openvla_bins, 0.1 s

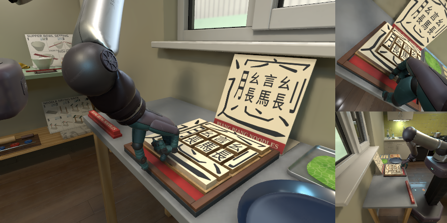R -28 105 440, 1 94 34, 80 -22 56, 20, tips 15 21 125, 15 69 125, 6 44 74, -10 40 66, -21 39 59. Base. Camera 288, -1 -94 -35

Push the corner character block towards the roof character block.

129 128 128 128 128 128 62 128 128 128 128 128 128 128 128 128 128 128 128 128 128 128 128 128 128
